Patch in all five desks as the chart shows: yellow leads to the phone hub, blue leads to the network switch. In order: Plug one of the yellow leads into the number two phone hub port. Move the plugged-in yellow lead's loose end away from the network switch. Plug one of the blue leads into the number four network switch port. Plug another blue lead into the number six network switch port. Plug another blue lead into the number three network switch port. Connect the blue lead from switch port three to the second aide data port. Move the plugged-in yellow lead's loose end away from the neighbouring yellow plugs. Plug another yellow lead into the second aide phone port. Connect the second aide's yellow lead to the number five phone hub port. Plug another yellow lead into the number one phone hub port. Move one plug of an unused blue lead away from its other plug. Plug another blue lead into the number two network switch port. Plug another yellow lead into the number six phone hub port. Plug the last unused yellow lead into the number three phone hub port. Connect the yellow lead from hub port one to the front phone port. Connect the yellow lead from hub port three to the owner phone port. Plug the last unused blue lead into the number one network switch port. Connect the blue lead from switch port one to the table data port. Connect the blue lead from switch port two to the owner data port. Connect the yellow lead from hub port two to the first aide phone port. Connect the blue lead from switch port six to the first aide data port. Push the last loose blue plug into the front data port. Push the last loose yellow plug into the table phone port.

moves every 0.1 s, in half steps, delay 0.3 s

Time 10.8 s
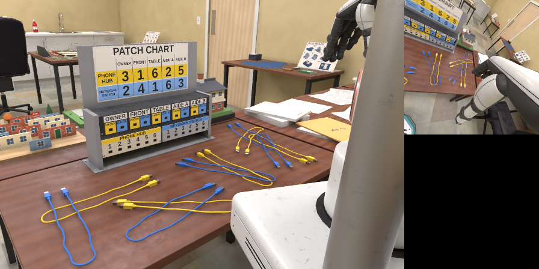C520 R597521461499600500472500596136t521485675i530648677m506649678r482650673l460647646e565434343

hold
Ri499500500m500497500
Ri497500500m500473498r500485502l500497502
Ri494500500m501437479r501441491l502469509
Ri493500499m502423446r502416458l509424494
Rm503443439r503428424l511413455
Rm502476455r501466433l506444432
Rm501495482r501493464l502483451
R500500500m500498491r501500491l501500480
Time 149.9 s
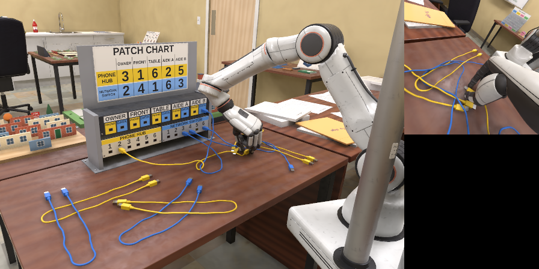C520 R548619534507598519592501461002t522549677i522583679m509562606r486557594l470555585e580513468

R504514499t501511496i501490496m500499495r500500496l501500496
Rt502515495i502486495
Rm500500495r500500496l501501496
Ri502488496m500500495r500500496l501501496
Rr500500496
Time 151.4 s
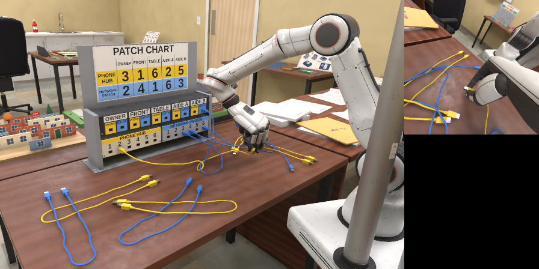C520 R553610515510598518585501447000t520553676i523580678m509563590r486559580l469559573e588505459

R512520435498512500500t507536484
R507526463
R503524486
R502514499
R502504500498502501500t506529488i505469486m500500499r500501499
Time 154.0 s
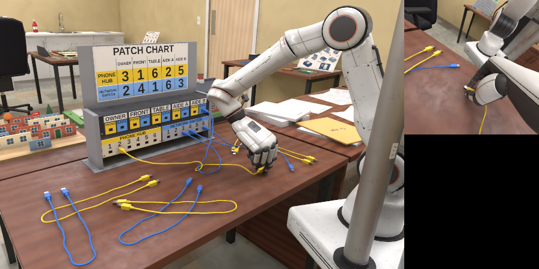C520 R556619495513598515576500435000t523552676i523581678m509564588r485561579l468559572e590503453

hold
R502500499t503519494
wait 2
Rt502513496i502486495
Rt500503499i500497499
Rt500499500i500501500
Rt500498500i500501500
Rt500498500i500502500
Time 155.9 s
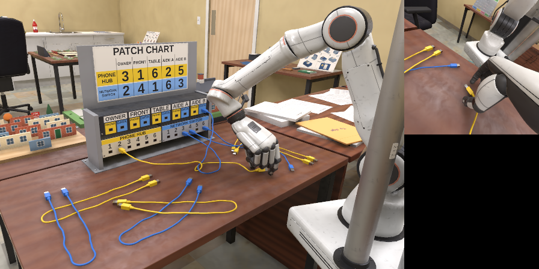C520 R556619495513598515576500435031t521530676i521601677m509562601r485558591l470555582e590503453

Rt500505500
Rt500506500
Rt500507500l501500500
Rt500502500i500498500
Rt500501500m500500499r500500499l501500499
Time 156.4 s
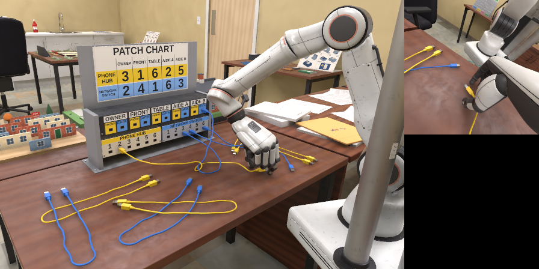C520 R556619495513598516576500435028t521530677i522598678m509562605r486557594l469555585e591503453

Rt500501499r500500498l501501498
Rt500504500i499500500m500500501r501500500l501500500
R502498499t500505500i500501500m500500501r500500501l500500501
R500492498t500505500
R500486498
R500484498t500500499
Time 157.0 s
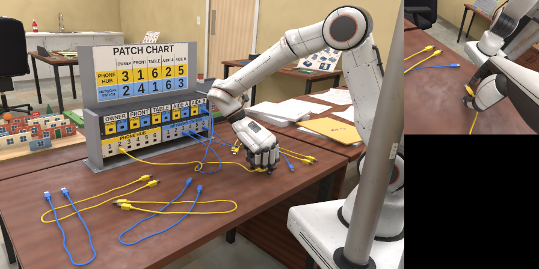C520 R556619495513598515576500435024t521534677i521596678m509562605r486557593l470555584e591503453

R500484498t500499500
R499482498
R499482498
R501484496
R501488496
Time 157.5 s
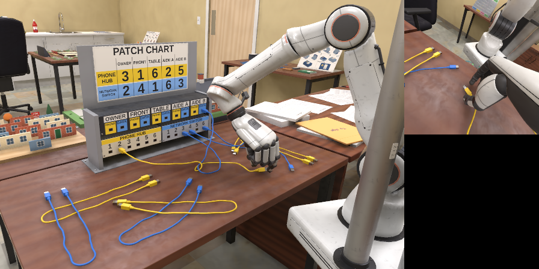C520 R556615494513598515576500435022t521537676i522597678m509562605r486557594l469555585e592502452

R500492498
hold
hold
R504480501t500501500i500498500
R501462502500496500500t500507500i500492500
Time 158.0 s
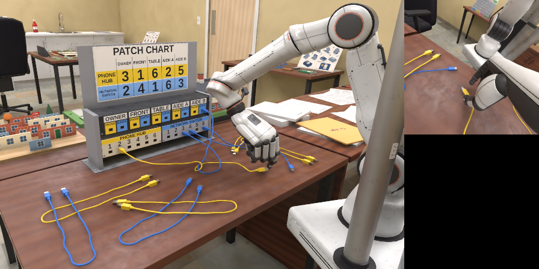C520 R555612493513598515576500435022t521536677i522597678m509562605r486557594l469555585e593501451

R499458512500484500500t500504500i500495500
R497466522500472500500t500501500i500498499m500500499r500500499l501500499
R496472532500462500500t500501500i500497500m499500500r500501500l501500500
R497476538500454498500t500504500i500495500r500501500
R497482538500452498500i500496500m500500501r500500501
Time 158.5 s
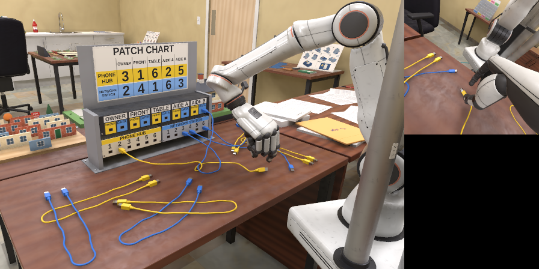C520 R555605495511598516581500441015t521541677i522592678m509562605r486557594l469555585e595500449

R495486536502452499500t500505500i500496500
R497486536502450500500t500501500i500498500m501500500r500500499
R498488534502450500500i500498500m500500498r500500498l500500499
R496490532502452500500t500501500i500498500m499500500r500500499
R497490530502452500500t500502500i499500500m499500500l500501500
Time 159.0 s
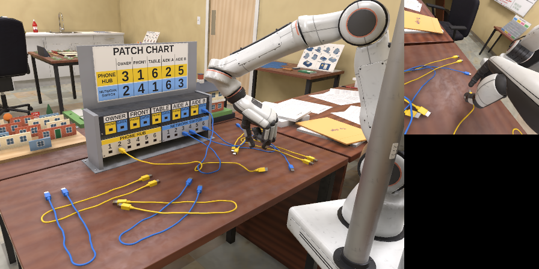C520 R553600506504598519598500481008t522545677i522587678m509562606r486557594l470555585e599498445

R498490533502452500500m500500501r500500501l500500501
R499492531502452500500
R499494531502452500500
R497492528502452500500
R497494528502450500500
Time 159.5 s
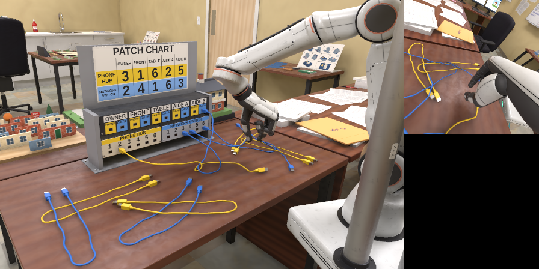C520 R551598515495598519596500527006t522547677i522586678m509562605r486557594l469556585e607496440

R499494529502450500500
R499496531501452502500
R499496531501452502500
R499496529502452500500
R499496529502452500500
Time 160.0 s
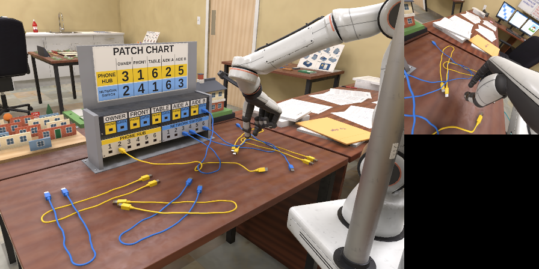C520 R550596524486598514570500571006t522547677i522586678m509562605r486557594l469555585e617495435

R497498530501452502500
R497498530501452502500
R499498531501452502500
R499500531501454502500
R499500531501456502500
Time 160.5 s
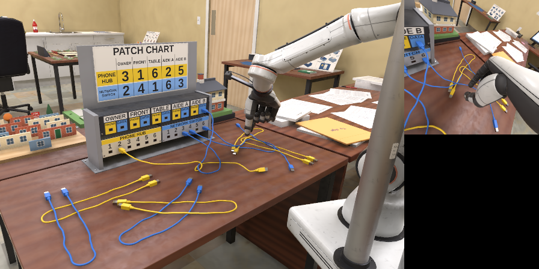C520 R548596531482598506535500594006t522547677i522586678m509562605r486557594l469555585e623495430

R499500529501460502500
R500500527501464502500
R499500522501468502500
R501500523501470502500
R501502523501472502500
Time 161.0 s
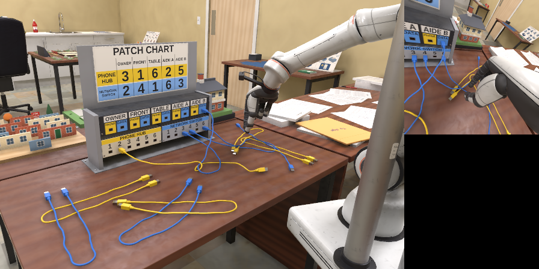C520 R547597538482598498493501600006t522547677i522586678m509562605r486557594l469555585e622495431

R501504523500472502500
R499502522500472502500
R499502522500470502500
R498504524502468500500
R496506526500466502500
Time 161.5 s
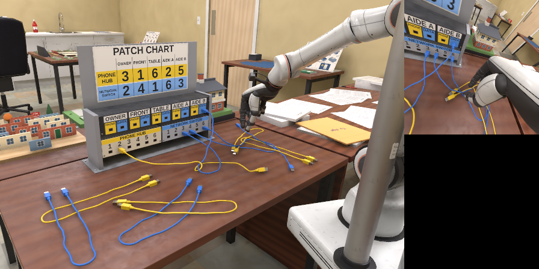C520 R546598544483598492461501592006t522547677i522586678m509562605r486557594l469555585e618495437

R495508530500460502500
R495508536500454502500
R495510538500452502500
R493512537500452502500
R492518539500454502500
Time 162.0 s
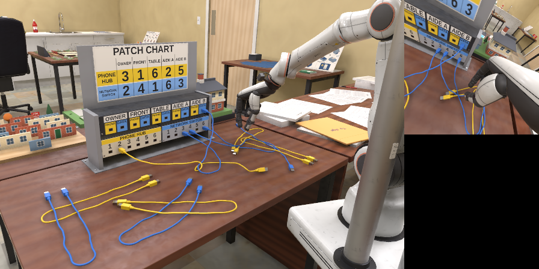C520 R544599552487598486430501572006t522547677i522586678m509562605r486557594l469555585e613497452

R492522541500452502500
R494530533500458502500
R497536522500470500500
R499536512500482500500
R501532504
